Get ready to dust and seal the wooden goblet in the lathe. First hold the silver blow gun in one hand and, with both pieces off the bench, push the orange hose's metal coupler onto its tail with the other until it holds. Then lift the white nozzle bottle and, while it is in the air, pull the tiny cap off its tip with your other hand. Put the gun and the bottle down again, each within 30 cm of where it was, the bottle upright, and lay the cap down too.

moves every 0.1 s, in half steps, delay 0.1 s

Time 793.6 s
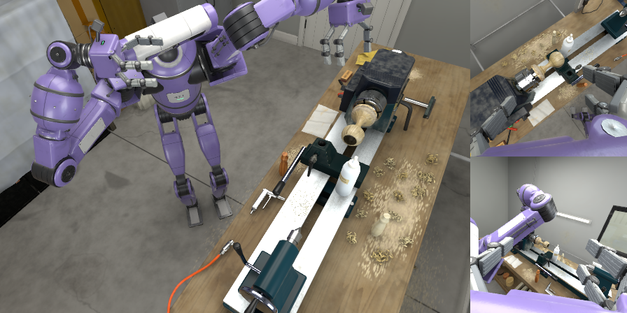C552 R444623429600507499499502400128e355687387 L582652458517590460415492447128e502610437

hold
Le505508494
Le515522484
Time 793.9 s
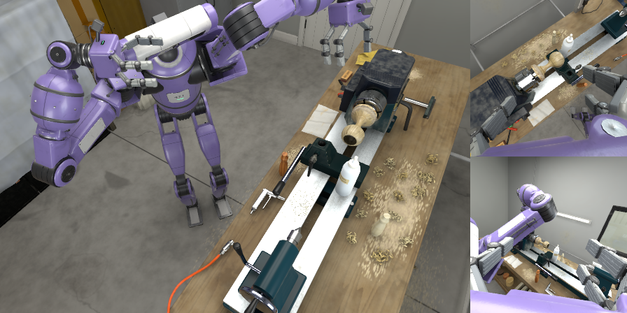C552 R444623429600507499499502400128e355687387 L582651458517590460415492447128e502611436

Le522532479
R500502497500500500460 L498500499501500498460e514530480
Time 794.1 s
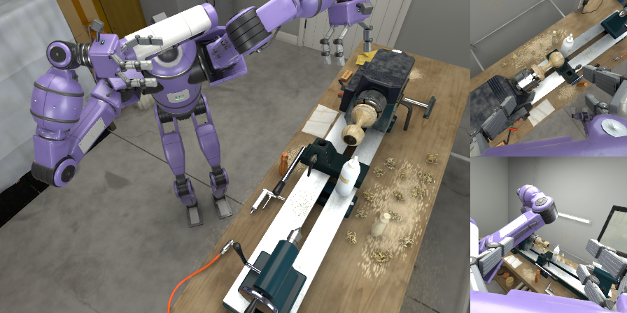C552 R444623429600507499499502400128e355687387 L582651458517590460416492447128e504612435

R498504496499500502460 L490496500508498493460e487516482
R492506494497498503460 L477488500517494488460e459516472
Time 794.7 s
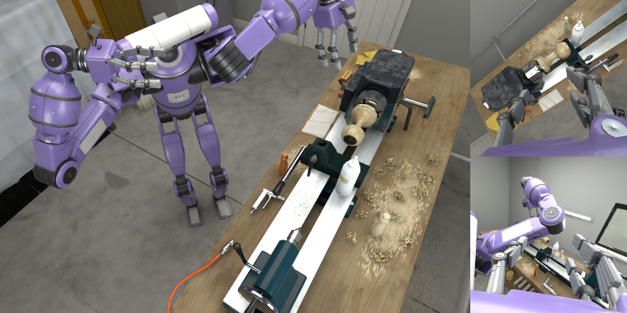C552 R440628424599513501502499400075e354692388 L571646457540591489423527442064e487629419

R473534463493494515460 L444470499546486468467
R470534461492494517474 L443470500545484467500
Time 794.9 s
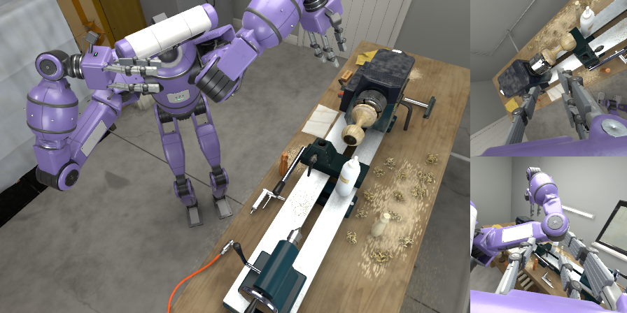C552 R438630421598517503504497400048e354694388 L566644457548588503428541443048e482634416

R470536458492494517500 L442470499545484467500
R470538458492496517500 L441470496545484467500e467628474
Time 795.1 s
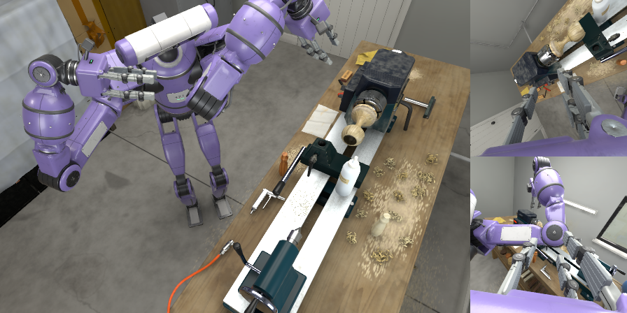C552 R434635415597525505507493400043e352699390 L558640457561576524441563450039e470652410

R471538459490496515500 L438470494543482466500e482638481
R474538459491494518500 L438472491540478463500
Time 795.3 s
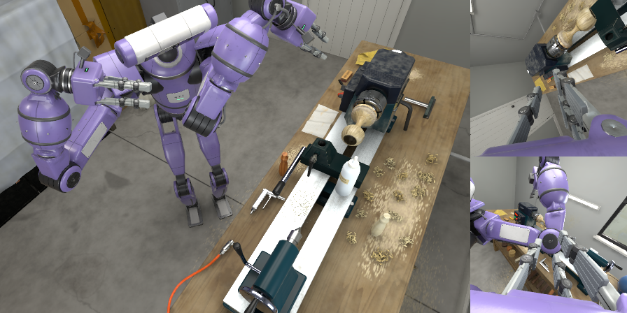C552 R431639412595529506509491401030e352700391 L553637457566566535450574456031e469660409

R480542458491494518500 L435472488536476462500
R484544459491494518500 L430472485533476460500
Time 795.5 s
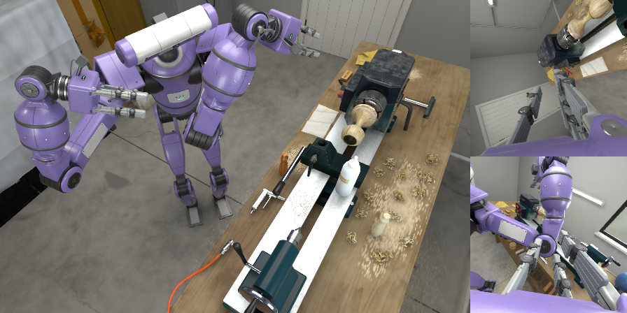C552 R428644406592537508513487402030e351703392 L544633455572545552469589466031e465680408

R489546460491494518500e473502514 L428474481530474457500
R496546461491494518500e458494520 L429476476526472455500
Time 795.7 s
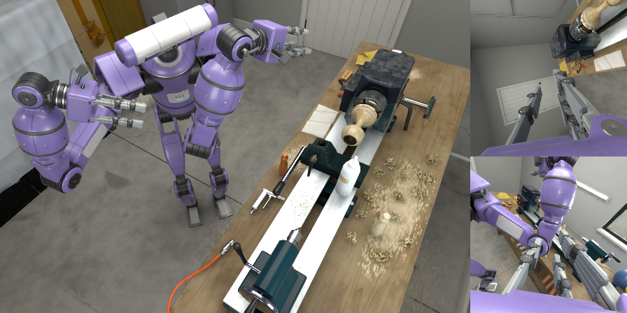C552 R426649401589544509517485403030e348703393 L536630453573527563487596474031e464693410

R500548462491494518500e457488522 L428476475522472454500
R503548464491494518500e472490513 L426476474518474453500
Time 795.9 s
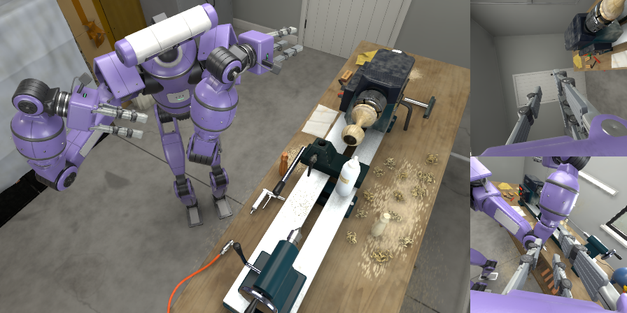C552 R427655397586550509521483404030e343702396 L528628450569509572507598482031e465704413

R506550467491494518500e480490509 L426478471515474450500
R512550466488494518500e477482510 L427482467513472449500
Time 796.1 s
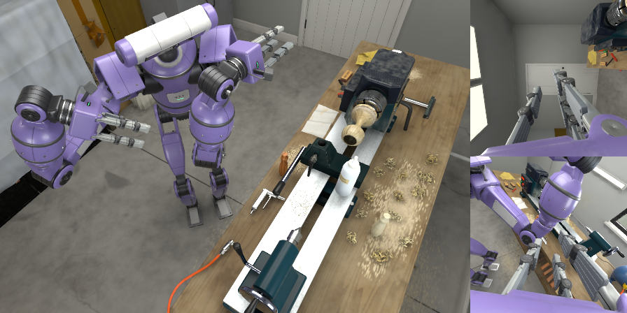C552 R427659394583555510524482405030e342702396 L521626448565496576521597487031e467708414

R515550466489494517500e485484506 L425482465509472448500
R516552467491494518500e503494497 L425484465507474447500
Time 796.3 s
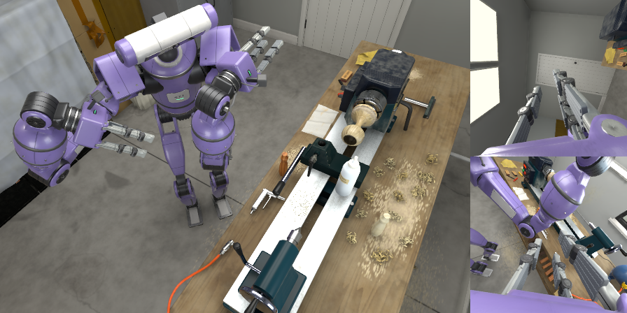C552 R428665390579561509528479406030e340700397 L513624444555481582541591494031e472715416

R518550468491496518500e501488496 L426484464504474447500
R520550469489496517500e489478501 L428488462501474447500
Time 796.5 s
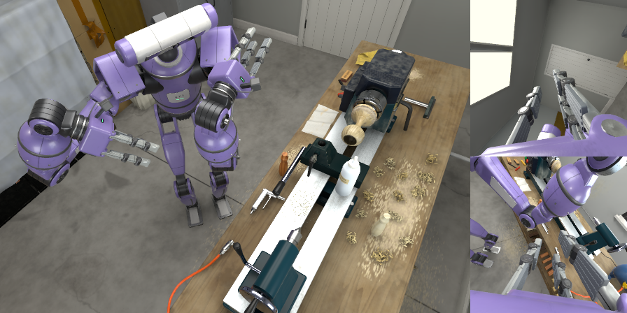C552 R431672386573568509532478408030e340699397 L503622439538467586562578502031e482720418

R521550471489494517500e501482496 L429490461500476446500
R524548470492494517500 L431492462501476444500
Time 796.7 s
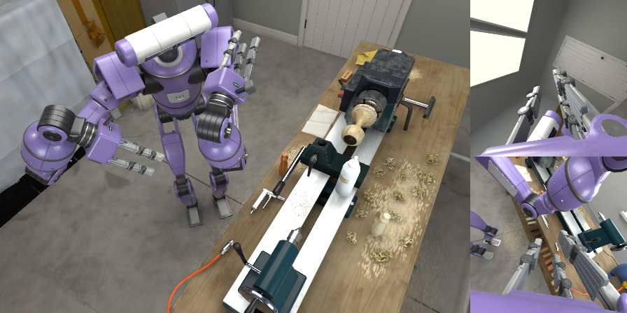C552 R433678383568573508536476410030e340697396 L495621435524461589576564508031e489719418

R527550470492494517500 L435498463501476444500
R527550473490494515500 L441504462500476446500
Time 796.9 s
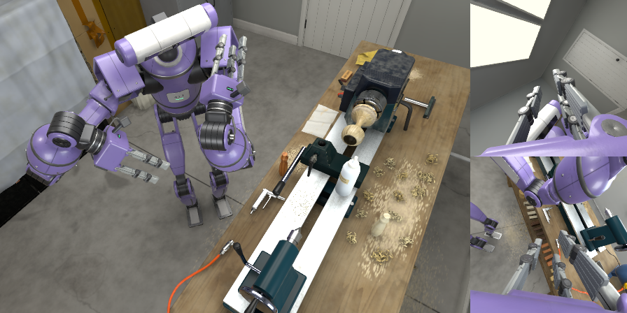C552 R435682380564576508539476411030e341696396 L489620432512458590585551513031e493719418

R526548474490494515500 L445508466500474446500e579468504
R529548474489494517500e516484487 L450514467500474446500e581466508
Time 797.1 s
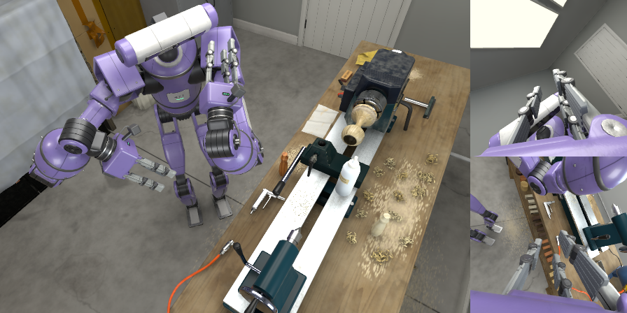C552 R439689376558581506544476413030e346697393 L481621427491458590593529523031e505715419

R531550474489496517500e512476489 L457522468500474446500
R529548474490496515500 L461526469499474448500
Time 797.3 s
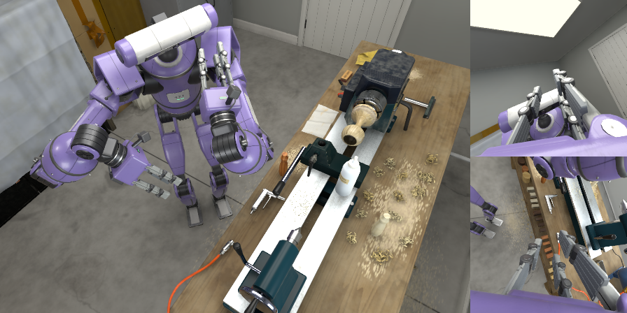C552 R442693374553585505547475415030e346695392 L477623424479460589595514529031e509713420

R530548475492494514500 L464532471499472448500
R530548475490494515500 L471538472500472446500
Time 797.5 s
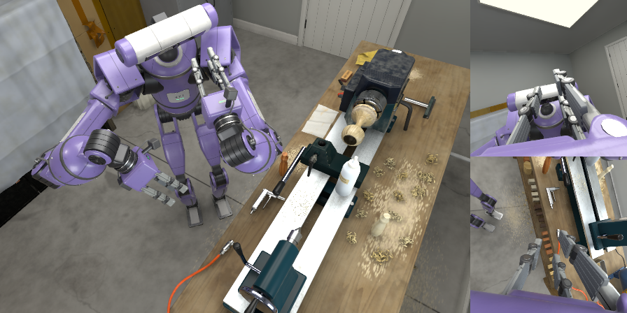C552 R445699371548588503550475417030e349694391 L473626421463466586592496538031e516709421

R530548475492494517500 L480546474499472448500e577458529
R530548475492494517500 L484554475499472450500e576458533
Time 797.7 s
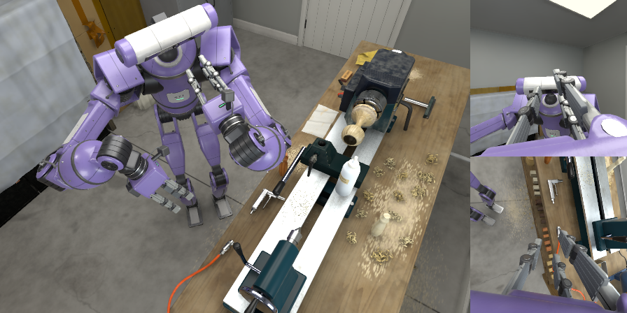C552 R449705368541591501554476419030e356695388 L469633417445478580583474550031e527703425

R530548475490494515500 L490560477500472449500e566464536
R530546475490494515500 L496566479499470448500
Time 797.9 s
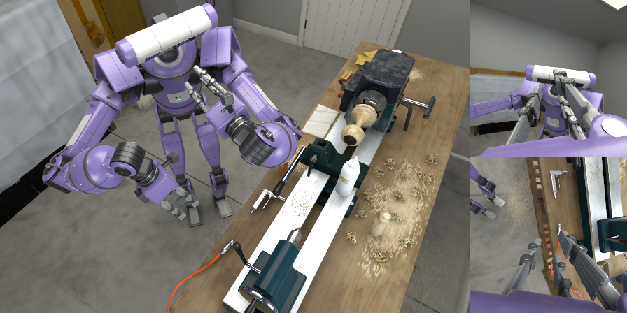C552 R452710366537593500557477421030e358695387 L468638415436486576574462555031e531701427

R530548475490496515500 L504572480497470449500
R531548474490496515500 L512580482498472452500
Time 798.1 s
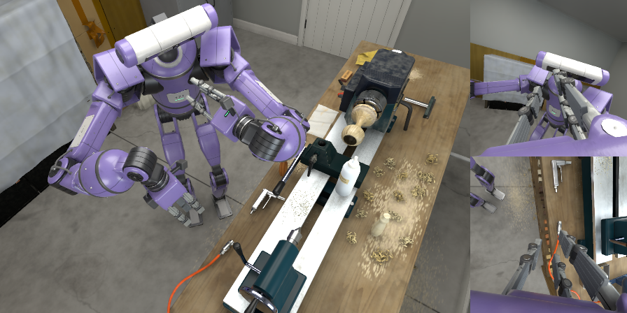C552 R456716362529595496561478424030e365696385 L468647412425504566554447565031e541696433

R531548474490494515500 L517586483498472452500
R529546474490494515500 L521590484498470452500
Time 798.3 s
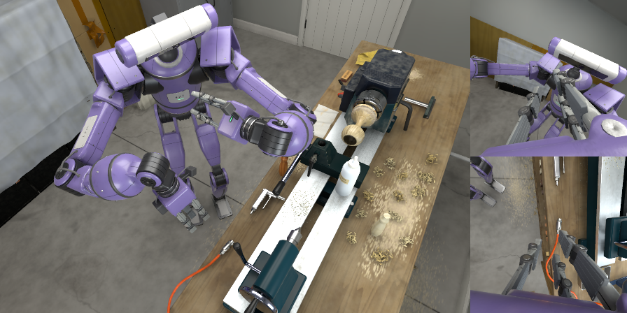C552 R459720360525597494563479425030e368696384 L470655411421515560541440569031e544695436

R526544477492494514500 L526594487496470451500
R524538480493496512500 L530598488496470451500
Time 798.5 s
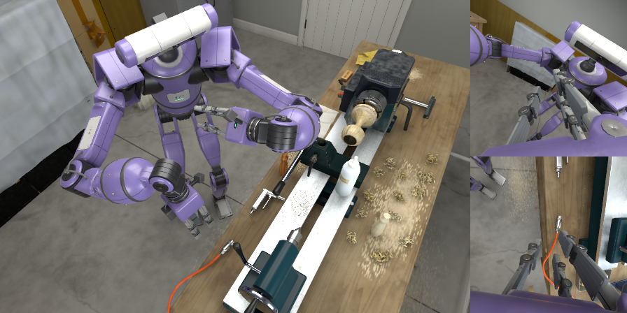C552 R462727356518598491567481428030e375696383 L473668409419534548516434574031e552692444

R518530487494496508500 L531600487498470452500
R513520490495498506500 L531600487498470452500
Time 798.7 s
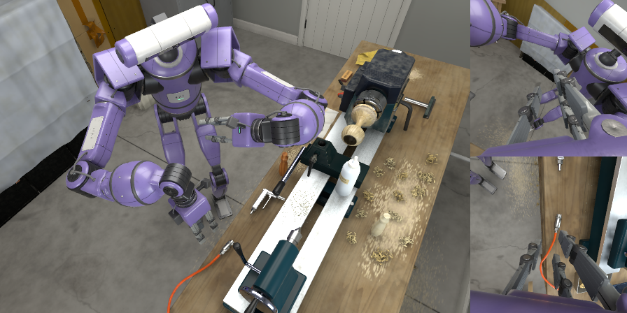C552 R465730355515598490568482429030e379697383 L477679407422549539495434575031e556690450

R509514492496498505500 L531600487496470451500
R505510494497498503500 L531598487495470452500
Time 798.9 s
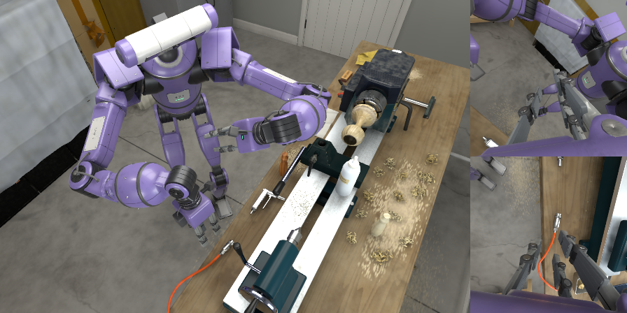C552 R466732354513598488569483430030e380697382 L480690406429564529474437574031e559688455

R503506497 L530590488497472456500
L526576490497476462500
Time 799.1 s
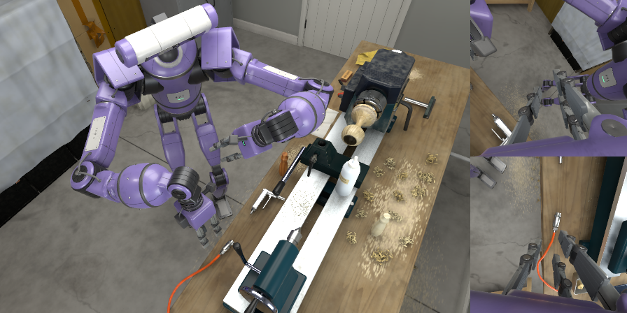C552 R466733353512599488570483430030e381697382 L483701404438575521456444570031e561687458

L516554493499484473500
L510532498498490483500
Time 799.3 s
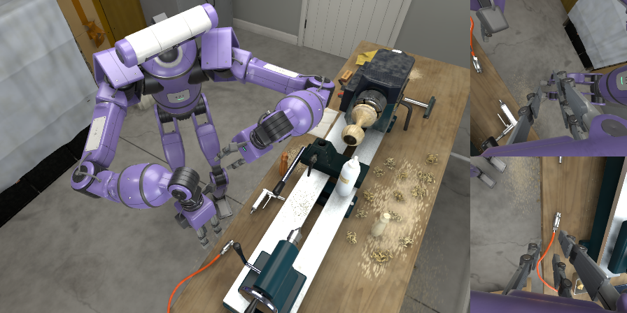C552 R466733353512599488570483430030e381697382 L485707404445582517446450567031e562686460

R500500500 L506512499499496492500e503490505
hold
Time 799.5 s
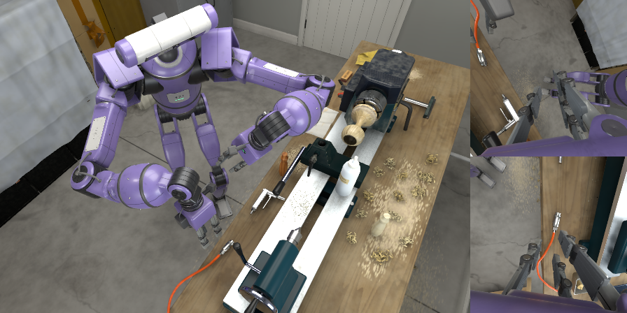C552 R466733353512599488570483430030e381697382 L486709404448584515443452566031e562686460

hold
L498500499
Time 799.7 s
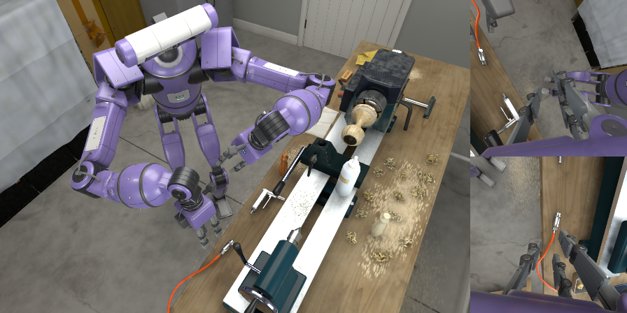C552 R466733353512598488570483430030e381697383 L486709404448584515443452567031e563685460

R502502501 L500504500500500500500
R503506500 L506514502498498496500
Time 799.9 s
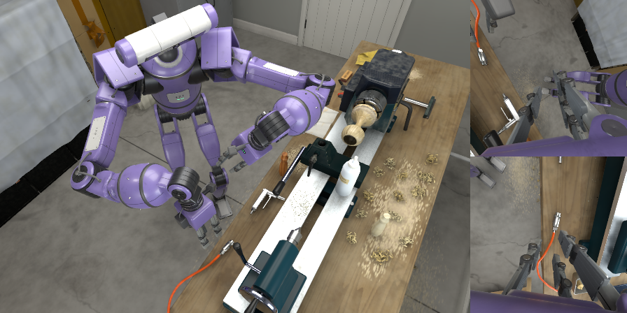C552 R466733353512598488570483430030e381697383 L486709403448584515443452567031e563685460

R507512501 L513532503495496491500
R512520502 L525556504491492482500
